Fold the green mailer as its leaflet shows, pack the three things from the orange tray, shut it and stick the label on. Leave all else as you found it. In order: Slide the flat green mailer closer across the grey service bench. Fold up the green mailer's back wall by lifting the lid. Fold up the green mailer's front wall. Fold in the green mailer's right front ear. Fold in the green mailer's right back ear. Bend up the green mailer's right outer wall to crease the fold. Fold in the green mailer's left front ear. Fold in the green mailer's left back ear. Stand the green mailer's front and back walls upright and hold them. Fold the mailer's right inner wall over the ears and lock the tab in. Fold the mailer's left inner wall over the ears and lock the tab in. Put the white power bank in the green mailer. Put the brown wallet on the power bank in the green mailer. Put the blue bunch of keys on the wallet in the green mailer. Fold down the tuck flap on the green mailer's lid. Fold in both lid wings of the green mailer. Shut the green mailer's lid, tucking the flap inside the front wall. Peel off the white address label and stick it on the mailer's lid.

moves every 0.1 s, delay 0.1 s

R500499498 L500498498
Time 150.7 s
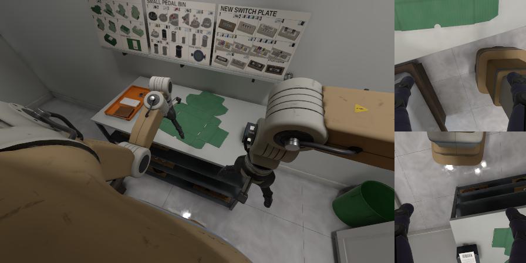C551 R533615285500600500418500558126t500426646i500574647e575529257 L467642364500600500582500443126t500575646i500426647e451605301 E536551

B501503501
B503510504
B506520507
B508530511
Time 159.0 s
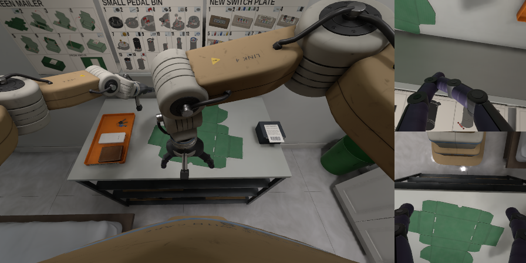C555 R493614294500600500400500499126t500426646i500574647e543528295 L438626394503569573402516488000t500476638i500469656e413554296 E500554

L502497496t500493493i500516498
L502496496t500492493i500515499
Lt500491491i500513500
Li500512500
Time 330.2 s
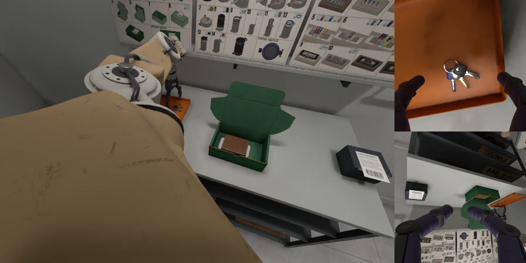C551 R620578212482570569402487487020t500482646i500518647e594538126 L467641417500600500546500589103t500561647i500441647e472554362 E566550

L501499497500493500500t500495499i500504499
L501499497500493500500i500504500
L501498497500492500500t500495500i500504500
L501498497501492500500t500492500i500505500
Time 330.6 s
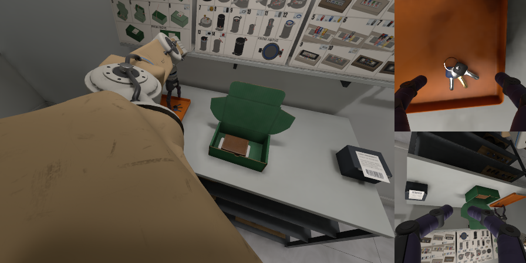C551 R620578212482570569402487487020t500482646i500518647e594538126 L468642417500600500535500594095t500557646i500445647e473554362 E566550

L501499497501493500500t500495500
L500499497500493500500t500493500i500505500
L501498498500493500500t500498500i500505500
L501498498500493500500t500494499i500505500
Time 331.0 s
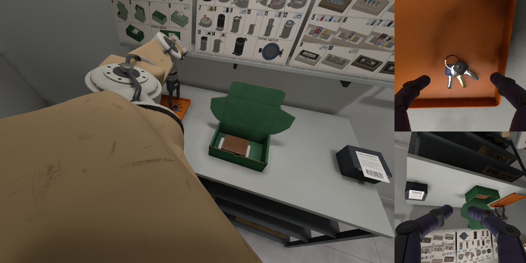C551 R620578212482570569402487487020t500482646i500518647e594538126 L468642417500600500524500597083t500550646i500450647e473554362 E566550

L501499497500493500500t500497500i500505500
L500499497500493500500t500494495i500505497
L500498497500493500500t500498499i500505496
L501498497500493500500t500495494i500505493
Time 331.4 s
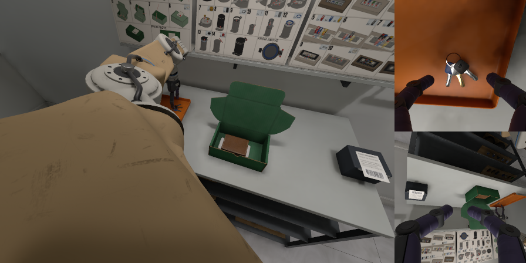C551 R620578212482570569402487487020t500482646i500518647e594538126 L469642416500600500515500599073t500545646i500455647e473555362 E566550

L501499497500493500500t500494496i500505499
L501499497500493500500t500486496i500517498
L501498498501493500500t500499498i500504493
L501498498501493500500t500501495i500500493
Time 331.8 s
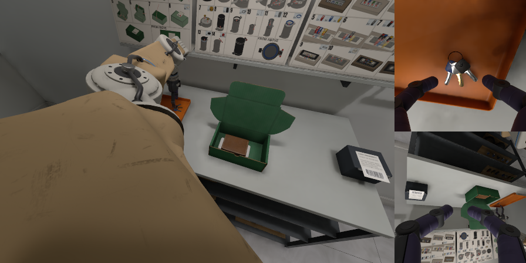C551 R620578212482570569402487487020t500482646i500518647e594538126 L469642416500600500505500600059t500538640i500462642e474555362 E566550

L500498497500492500500t500503496i500496494
L500499497t500500496i500500494
L500499498500498500500t500499498
L500498498t500499498i500501497
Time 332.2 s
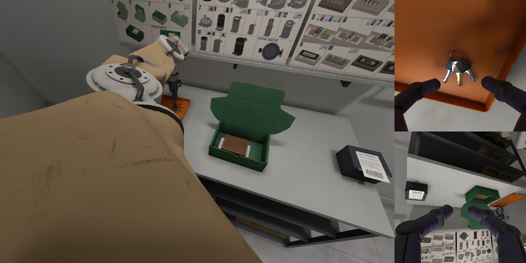C551 R620578212482570569402487487020t500482646i500518647e594538126 L470642416500600500494500600052t500536635i500466635e475556362 E566550

Lt500496497i500501500
Lt500495500i500508498
Lt500499499i500499500
L500504498501499500500t500501499i500498500
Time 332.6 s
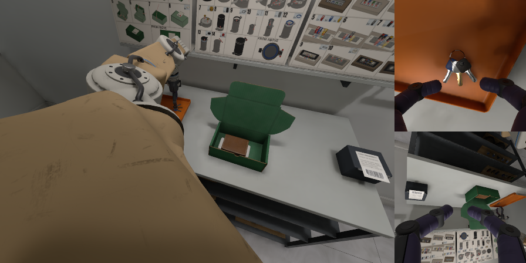C551 R620578212482570569402487487020t500482646i500518647e594538126 L470642416500600500494500600047t500533632i500469631e475556362 E566550

L500512497501497500500t500501498
L499517496501497500500t500500498
L499516497502498500500
L499513498502498500500
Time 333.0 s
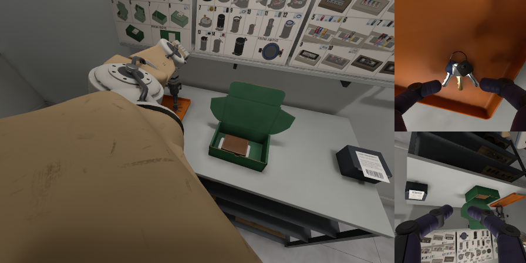C551 R620578212482570569402487487020t500482646i500518647e594538126 L470647415499600501491499600047t500532631i500468631e474558361 E566550

L499509498
L500504498
hold
hold
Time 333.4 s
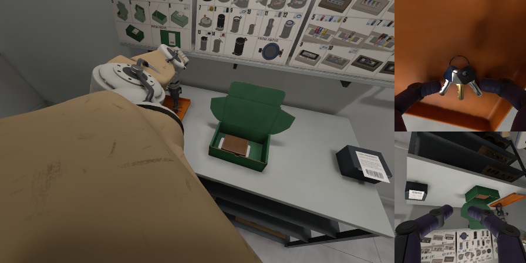C551 R620578212482570569402487487020t500482646i500518647e594538126 L470652415499600502489498599047t500532630i500468631e474561360 E566550

hold
L499499498
hold
L499499498
L500499499
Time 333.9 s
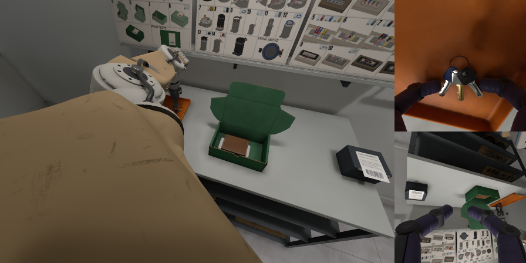C551 R620578212482570569402487487020t500482646i500518647e594538126 L470652415499600502489498599047t500532630i500468631e474562360 E566550

L500500499
hold
L499499498
hold
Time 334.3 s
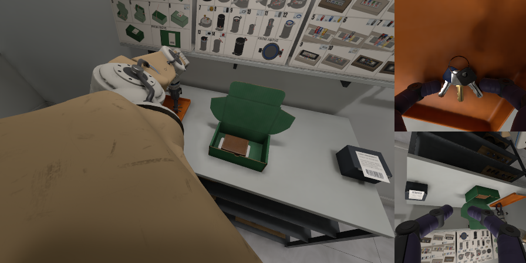C551 R620578212482570569402487487020t500482646i500518647e594538126 L470653415499600502489498599047t500532630i500468631e475562360 E566550

hold
Lt500499500i500502500
Lt500496500i500505500
hold
Lt500495500i500505500
Lt500494500i500505500
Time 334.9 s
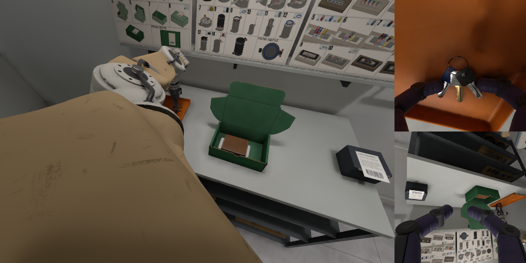C551 R620578212482570569402487487020t500482646i500518647e594538126 L470653415499600502489498599041t500529630i500472631e475562360 E566550

Li500505500
Li500505500
Lt500498500i500505500
Lt500502500i500501500
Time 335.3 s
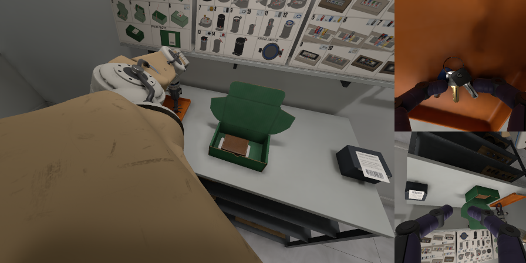C551 R620578212482570569402487487020t500482646i500518647e594538126 L470653415499600502489498599030t500524630i500477631e475562360 E566550

Lt500500499i500504498
Lt500499498i500505497
L499499498t500496499i500506498
L500500498t500496499
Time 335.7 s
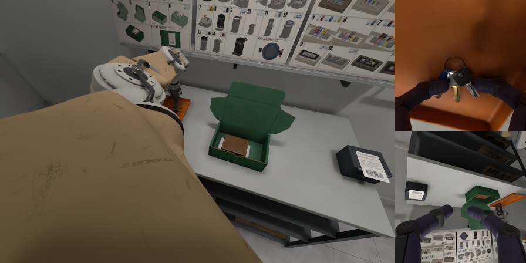C551 R620578212482570569402487487020t500482646i500518647e594538126 L470653415499600502489498599030t500525630i500478630e475562360 E566550

hold
hold
Lt500496499i500505499
L499499498i500505498
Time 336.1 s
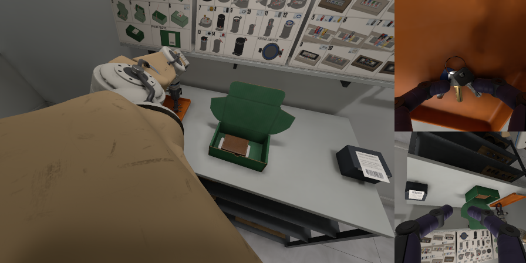C551 R620578212482570569402487487020t500482646i500518647e594538126 L470653415499600502489498599027t500524630i500480630e475563360 E566550

hold
hold
hold
L499498498t500498499i500503499
L499497498t500499500i500501500
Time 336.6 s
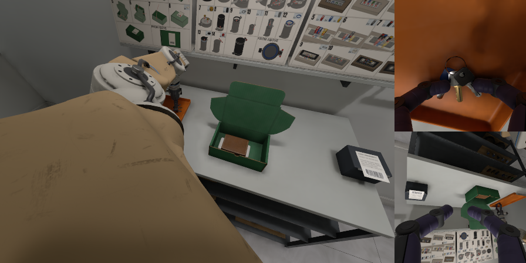C551 R620578212482570569402487487020t500482646i500518647e594538126 L470653415499600502489498599027t500524630i500480630e475563360 E566550

Lt500502500i500498500
L500497499t500504500i500496500
Lt500505501i500495500
L500497498t500502500i500495500
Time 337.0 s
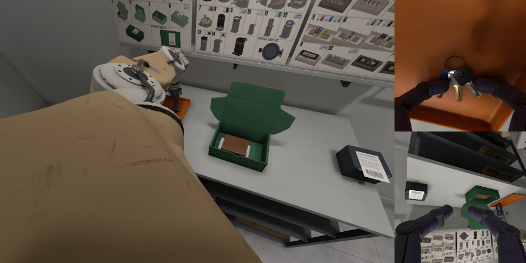C551 R620578212482570569402487487020t500482646i500518647e594538126 L470653415499600502489498599030t500526630i500479630e475562360 E566550

hold
L499498498
Li500499500
Lt500502500i500496500
hold
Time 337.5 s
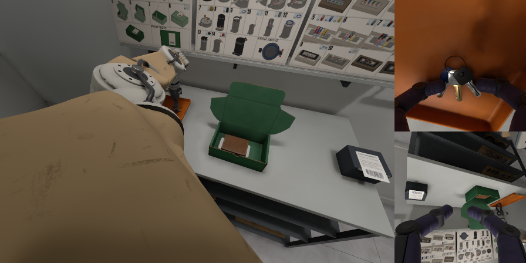C551 R620578212482570569402487487020t500482646i500518647e594538126 L470653415499600502489498599037t500528630i500474630e474562360 E566550

Lt500502500
Li500499500
Lt500503501i500497501
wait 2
Lt500501500
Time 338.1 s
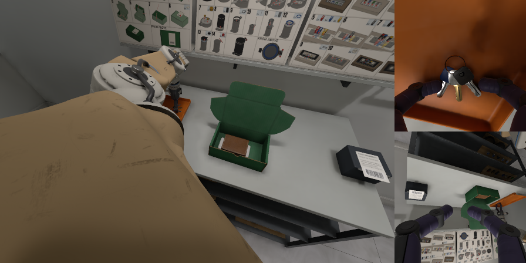C551 R620578212482570569402487487020t500482646i500518647e594538126 L470653415499600502489498599047t500532631i500468631e474562360 E566550

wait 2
L499498497
L499499496
L499500495
L499501496
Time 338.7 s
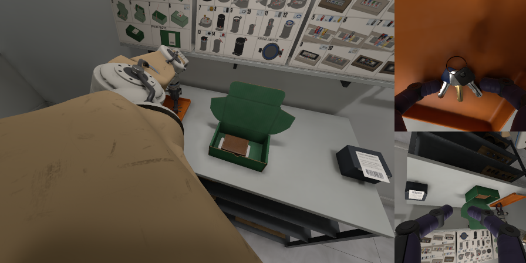C551 R620578212482570569402487487020t500482646i500518647e594538126 L470653415499600502489498599048t500533631i500468631e474562360 E566550

L499501498
L499501498
L500501498
L500500499
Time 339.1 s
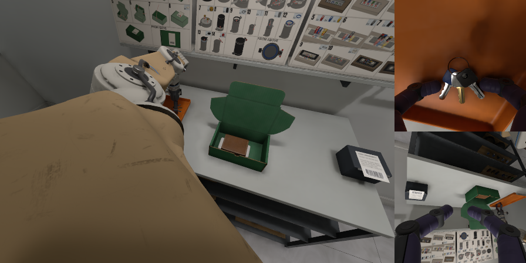C551 R620578212482570569402487487020t500482646i500518647e594538126 L470654414499600502489498599047t500533631i500469630e474562360 E566550

hold
Li500498502
hold
Li500498502
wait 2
Lt500496499i500505501
Li500505500
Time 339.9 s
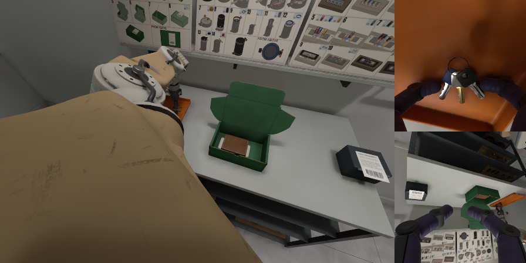C551 R620578212482570569402487487020t500482646i500518647e594538126 L470654414499600502489498599048t500533631i500468630e474562360 E566550

hold
Lt500498500i500501500
Lt500496499i500504499
Lt500495498i500506498
hold
Lt500496499i500506499
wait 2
Lt500495498i500509497
Lt500493498i500512496
hold
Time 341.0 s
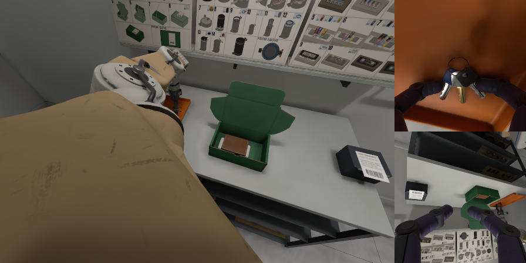C551 R620578212482570569402487487020t500482646i500518647e594538126 L470654414499600502489498599041t500528630i500470630e474562360 E566550

hold
hold
hold
hold
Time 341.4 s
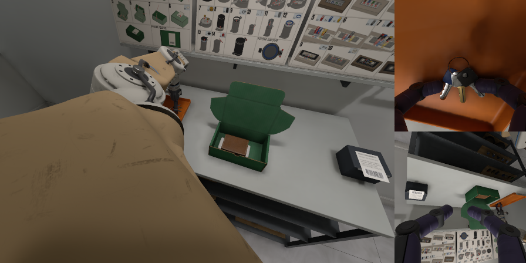C550 R620578212482570569402487487020t500482646i500518647e594538126 L470654415499600502489498599039t500527629i500471630e474562360 E566550

hold
L500497499
L500493498
L499490498
L499488498
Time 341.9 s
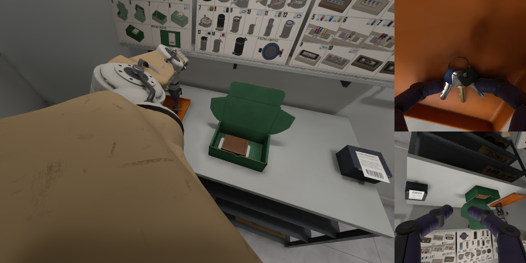C551 R620578212482570569402487487020t500482646i500518647e594538126 L470652414499600502489497599039t500527630i500471630e473561360 E566550

L499488497
L500488497
L499488498
L500489498
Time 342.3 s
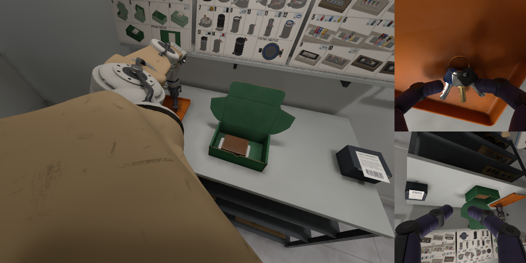C551 R620578212482570569402487487020t500482646i500518647e594538126 L470648414499600503489497599039t500527630i500471630e471558361 E566550

L499492498
hold
hold
hold
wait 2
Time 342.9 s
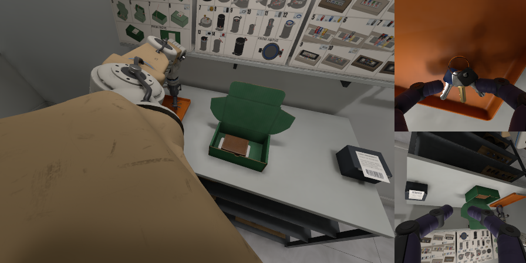C551 R620578212482570569402487487020t500482646i500518647e594538126 L470646415499600503489497599039t500527630i500471630e469556362 E566550

L500498497
hold
hold
hold
L500489496
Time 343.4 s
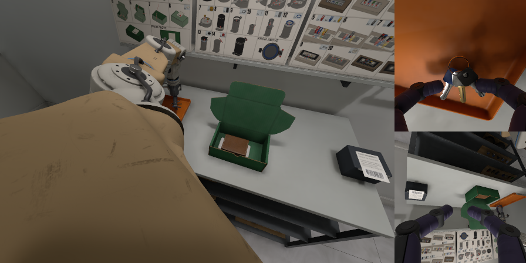C551 R620578212482570569402487487020t500482646i500518647e594538126 L470646414499600503489497599039t500527630i500471630e469555362 E566550

L502480492
L505477486499498499500
L509480479499496499500
L513483470499494500500
